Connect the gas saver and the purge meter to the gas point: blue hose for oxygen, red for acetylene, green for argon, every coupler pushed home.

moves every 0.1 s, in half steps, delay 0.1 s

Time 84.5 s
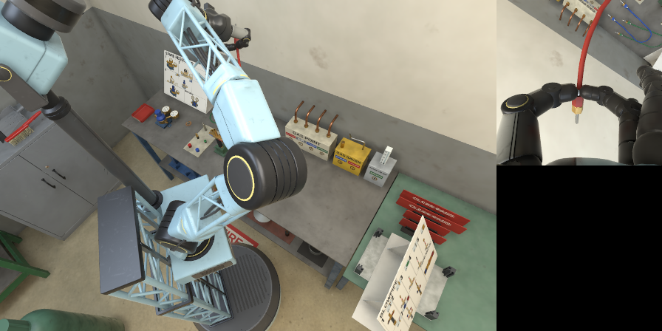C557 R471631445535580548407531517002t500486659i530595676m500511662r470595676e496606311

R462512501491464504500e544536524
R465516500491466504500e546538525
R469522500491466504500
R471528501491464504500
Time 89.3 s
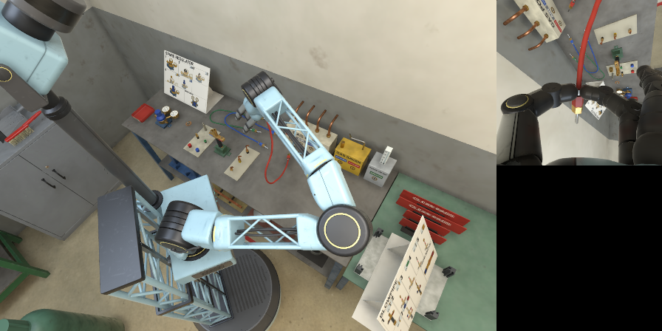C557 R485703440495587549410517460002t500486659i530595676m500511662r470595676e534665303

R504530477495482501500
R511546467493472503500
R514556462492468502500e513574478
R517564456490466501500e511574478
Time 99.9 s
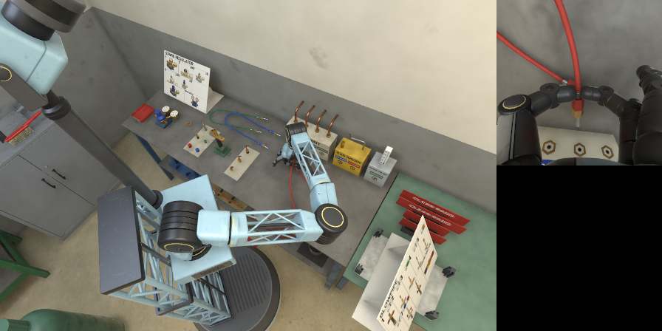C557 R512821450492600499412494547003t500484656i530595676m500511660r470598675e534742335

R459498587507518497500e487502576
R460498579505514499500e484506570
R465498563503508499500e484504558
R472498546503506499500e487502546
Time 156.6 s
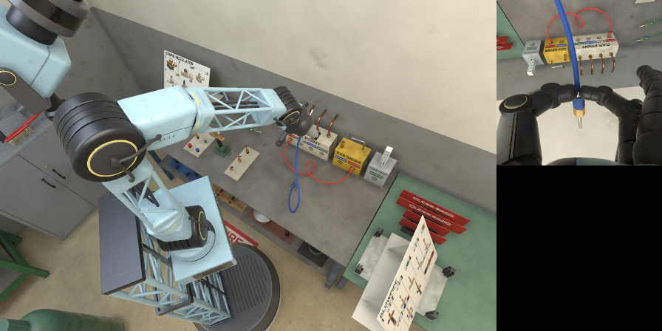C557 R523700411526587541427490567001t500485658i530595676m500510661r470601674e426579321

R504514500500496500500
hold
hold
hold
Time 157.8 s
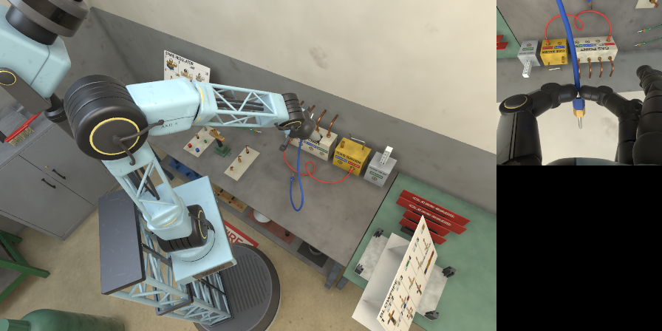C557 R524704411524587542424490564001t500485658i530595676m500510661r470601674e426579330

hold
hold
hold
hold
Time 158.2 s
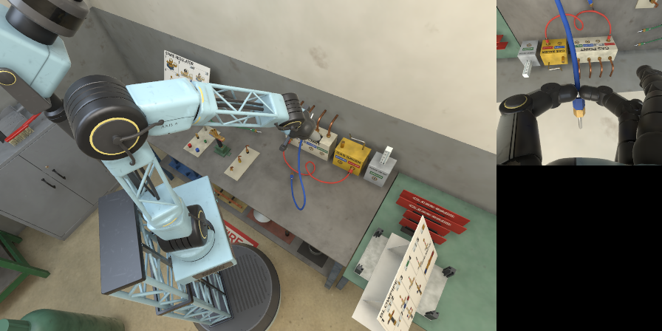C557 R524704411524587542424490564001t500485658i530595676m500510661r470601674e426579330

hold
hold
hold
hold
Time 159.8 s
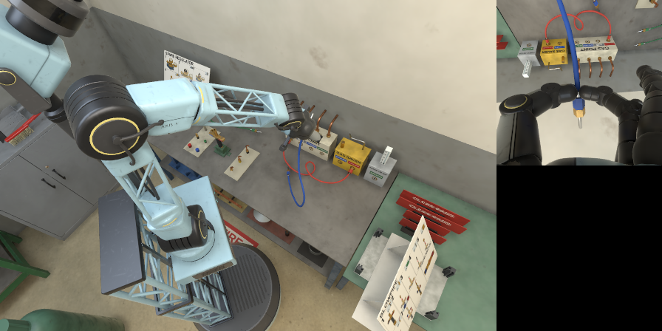C557 R524704411524587542424490564001t500485658i530595676m500510661r470601674e426579330

R483550490497492501500
R481566489497490501500
R484568488499490502500e502510583
R489562487499490502500
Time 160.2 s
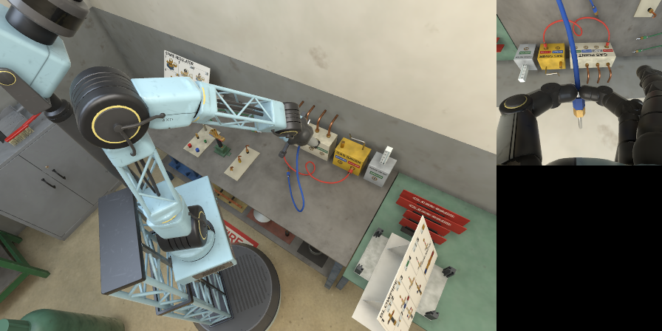C557 R521713409522588542421491561001t500485658i530595676m500510661r470601674e425580339

R495538492
R500518496500496500500
R500508496
R501510498500498500500e501506522
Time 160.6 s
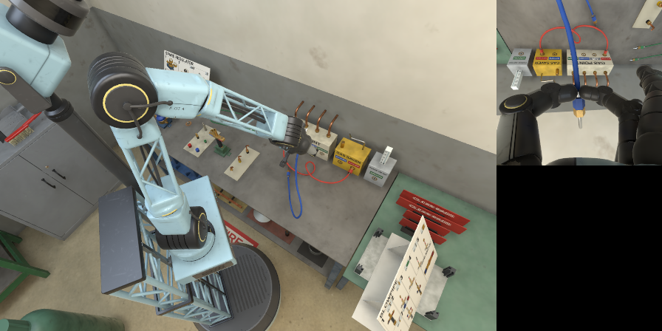C557 R519722407519588543418490556001t500485658i530595676m500510661r470601674e427582350

R500510500499498502500e501506526
R500510500499498502500e502506520
R501508498500496500500e505504515
R502510497
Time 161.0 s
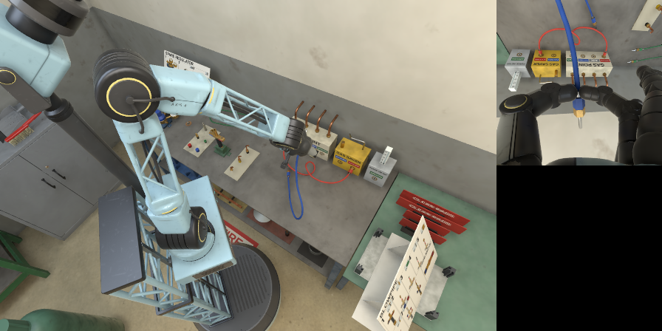C557 R520725407518589543417490555001t500485658i530595676m500510661r470601674e427583355

R501510498500498500500
R500510500500498500500
R499512497499498502500e515502495
R500512496499498502500e522500483
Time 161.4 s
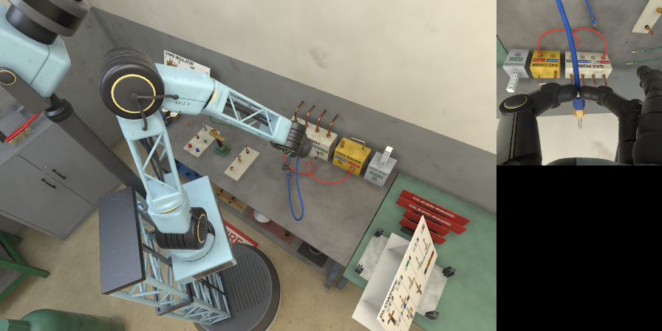C557 R520727407517589543416490553001t500485658i530595676m500510661r470601674e430584356

R502510497500498500500e522498478
R501506498500496500500e521496480
R500506500e520498482
R501510498e520498482
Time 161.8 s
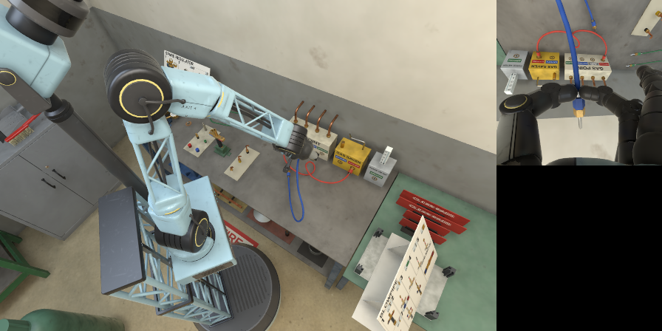C557 R520730407515589543415490551001t500485658i530595676m500510661r470601674e434583352

R499512497499498502500e522500483
R499510497500496500500e522500483
R501508498500496500500e520500482
R501506498e520500482
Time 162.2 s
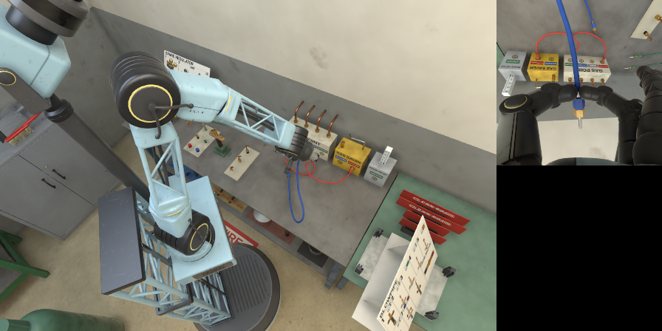C557 R520732406514589543414490550001t500485658i530595676m500510661r470601674e439583349

R504508498498498499500e521500485
R503510499498496499500e523502486
R503512499499496502500e525504485
R505508499500496500500e524504484
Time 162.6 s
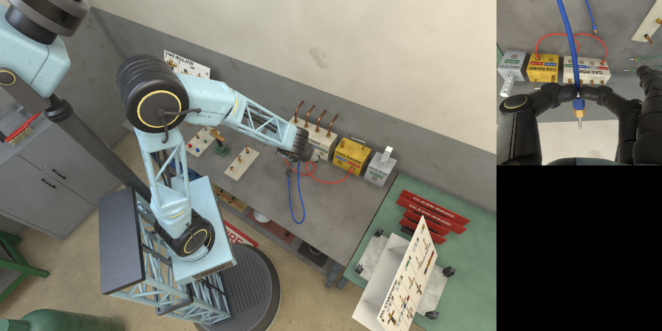C557 R520734406514589543413490548001t500485658i530595676m500510661r470601674e442583346

R505508499500496500500e523502486
R503510499e523504488
R503512499499498502500e523504488
R504510498500496500500e523504488
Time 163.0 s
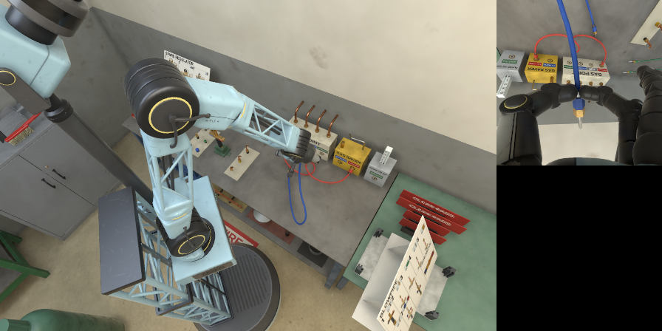C557 R521737406512590543412490546001t500485658i530595676m500510661r470601674e449584342

R505508499500496500500e522504487
R504508500500496500500e522506487
R504510500500496500500e521506489
R503510499e521506492
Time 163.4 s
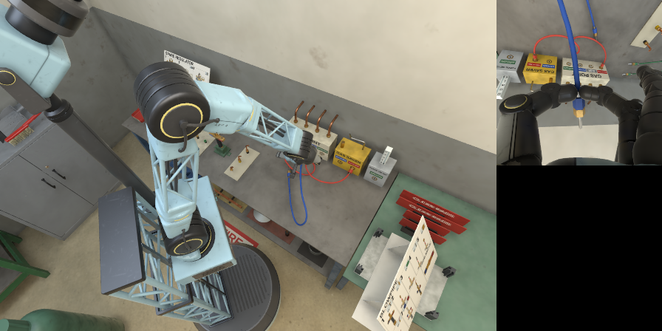C557 R522739406511590543410490543001t500485658i530595676m500510661r470601674e453585340

R503510499499496502500e521506492
R504510498e520506491
R504510498500496500500e519506492
R503510499500496500500e517506494
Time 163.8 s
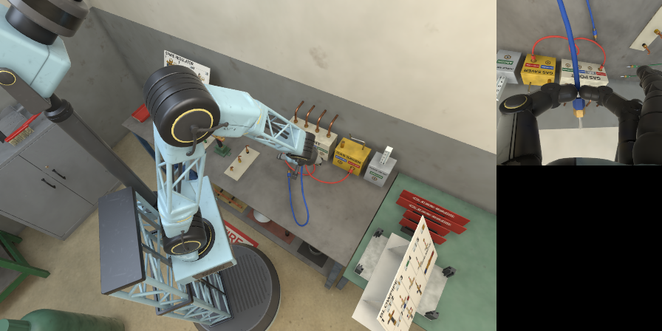C557 R523741406510590543410490542001t500485658i530595676m500510661r470601674e457586339

R503510499e519506495
R504510500500496500500e519506492
R513524501499490502500e547518488
R528548500496478502500e586536484
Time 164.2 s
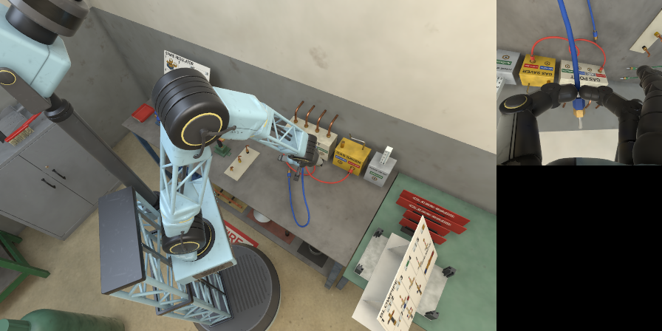C557 R524743406508590543408490539001t500485658i530595676m500510661r470601674e461587337

R542566504496470502500e608550483
R544568505496468502500e608558490
R537564508495466501500e596558499
R531558511496464500500e583556505
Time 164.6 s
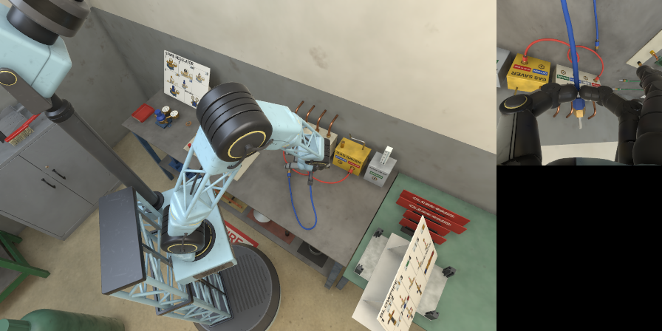C557 R531756407498591541403489520001t500485658i530595676m500510661r470601674e481597334

R524556514496464500500e571554510
R515552514494464499500e562552514
R507548516494464499500e554548516
R500546519494466499500e547546519
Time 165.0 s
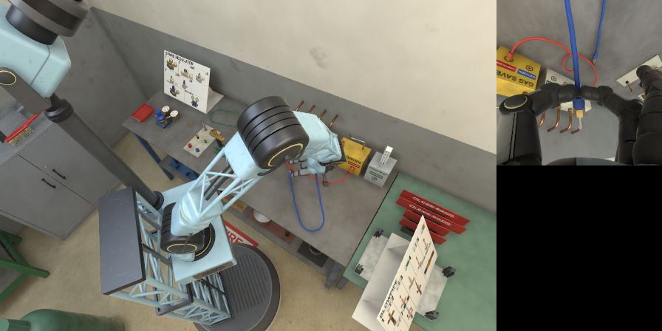C557 R536768409487593536401489493001t500485658i530595676m500510661r470601674e498609336

R497544521494466499500e540544522
R491544523494464499500e537544524
R486544524494464499500e536544526
R481544524494464499500e533542527
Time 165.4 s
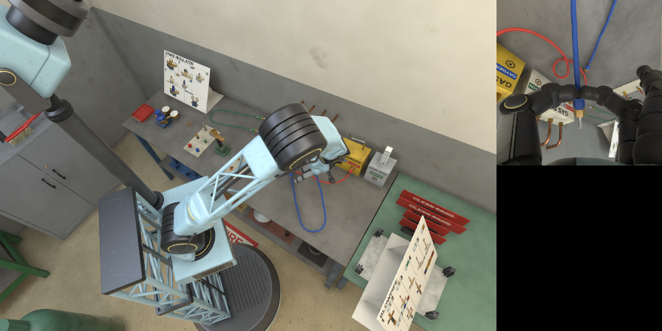C557 R535780414478594526407488464001t500485658i530595676m500510661r470601674e510622342

R480542525495464497500e529542529
R477544526496464495500e526542530
R478544524494466494500e525542532
R475544522493466496500e522542534
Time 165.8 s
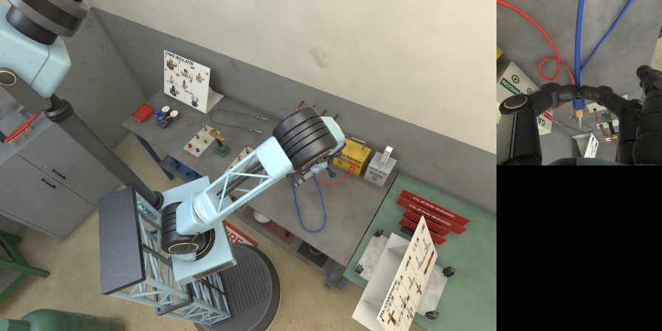C557 R531788419475595517418489443001t500485658i530595676m500510661r470601674e515629346

R473546519493464496500e519540535
R469546516494464494500e515538537
R468548511495464492500e512534538
R464552502495464492500e514536532
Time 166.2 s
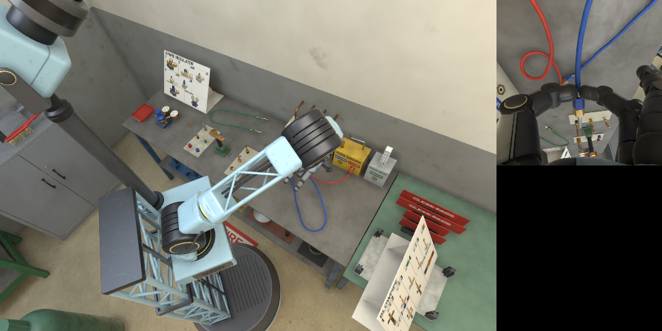C557 R525798423475597506436488424001t500485658i530595676m500510661r470601674e519638353

R458554489493466491500e513536524
R451556468493472489500e510530518
R445556451492478486500e504518521
R444552434492488486500e485498540
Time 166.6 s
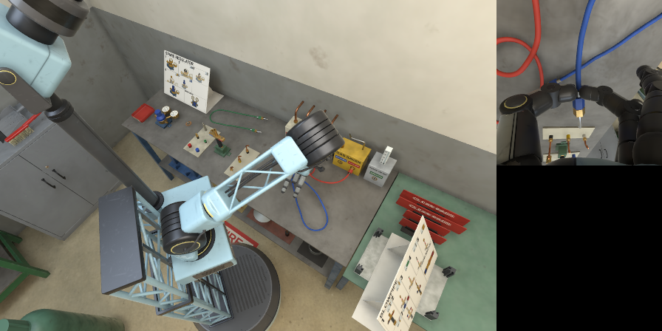C557 R515812419482598495458487410001t500485658i530595676m500510661r470601674e523647359

R444548427494496487500e466480561
R444544422494504487500e457480575
R445542425495508490500e458490578
R449540434495508492500e457500584
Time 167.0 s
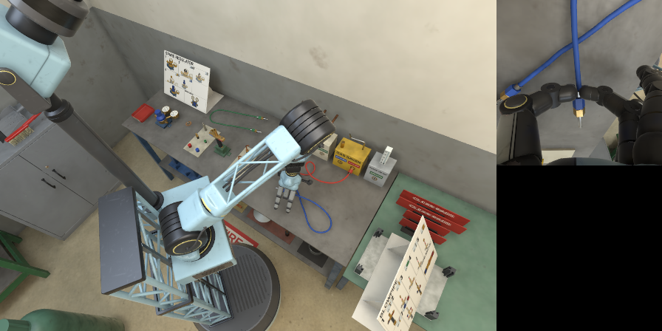C557 R502822403491599490458487410001t500485658i530595676m500510661r470601674e515644374

R452538448496508495500e456510585
R459534464497506498500e458514582
R469526474498506499500e466516564
R482514487e483510532
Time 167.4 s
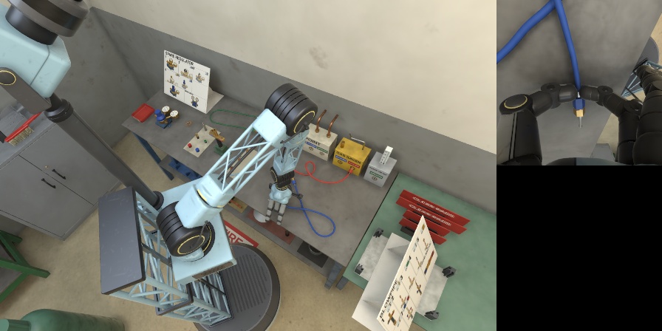C557 R494830393493599489453487413001t500485658i530595676m500510661r470601674e508646387

hold
hold
hold
Ri500501500m500468474r500506497
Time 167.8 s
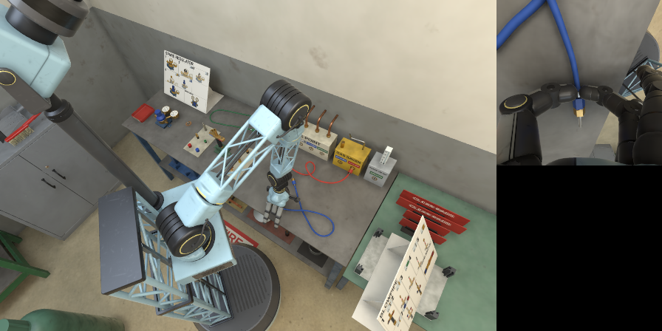C557 R491831392493599489452487413001t500485658i530595676m500510661r470601674e506647392

Rt500512492i500510495m500480484r500514490
Rt500498498i500520489m500501496r500518486
Rt500489501i500519489m500513499r500513490
Rt500488502i500516489m500515500r500512490
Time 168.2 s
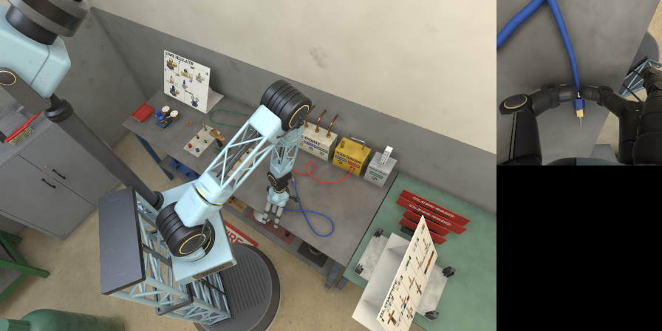C557 R491831392493599489452487413004t500484657i530609669m500511659r470616664e506647392

Rt500489501i500512490m500513501r500507494
Rt500495501m500505501
hold
R502492501t500499500m500499500
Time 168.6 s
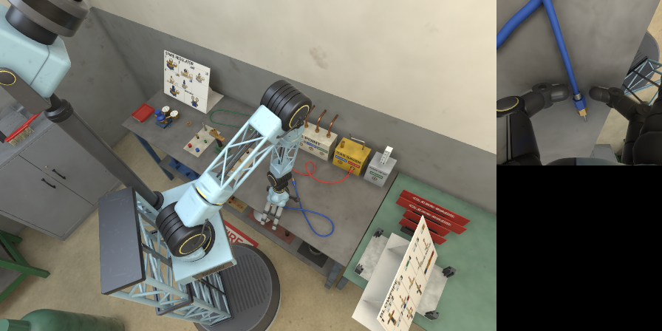C557 R491831392493599489452487413028t500474658i530623658m500525660r470624657e506647391

R504466505500502500500i500501499m500499500
R508442510501510498500t500501500
R516434519501520498500
R522440529503528499500
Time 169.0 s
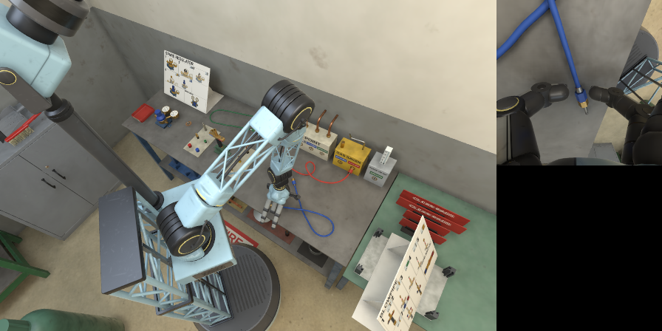C557 R492825393494599489449487415028t500473658i530624657m500524660r470624657e507641385

R528454535504532498500
R528468535504534498500
R527478537504536498500
R528486535504536498500
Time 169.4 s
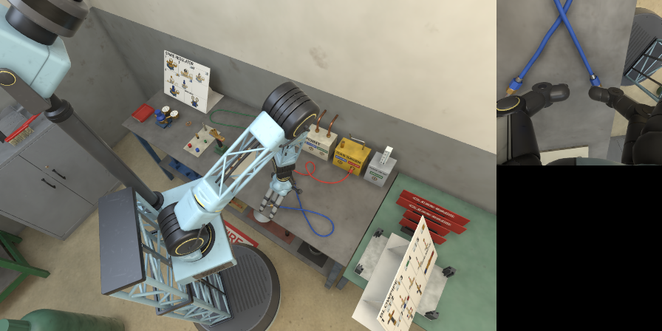C557 R498814401494600493428491431027t500474658i530625657m500524660r470624657e508633372

R526490534505536496500
R523492535505536496500
R523496535503534495500
R526498534503534495500
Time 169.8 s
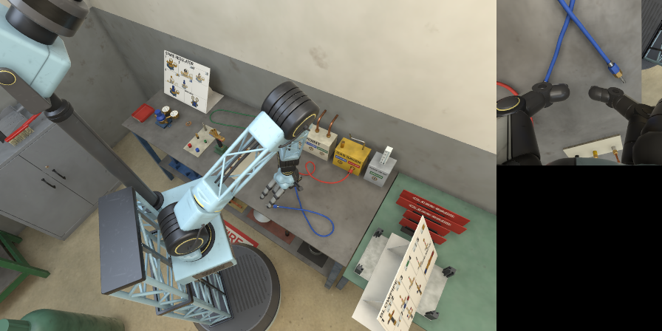C557 R504812409495600497412494453027t500474658i530625657m500524660r470624657e507633374

R526502534503534495500
R526506534501534494500
R524508533500530496500
R523512532500526496500
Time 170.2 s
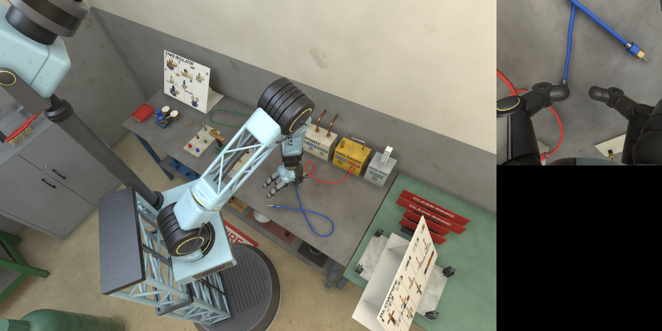C557 R509812415498600499403498474027t500474658i530625657m500524660r470624657e505633378

R522516529502520497500
R518516525502512497500
R511508513501506498500
R502502504
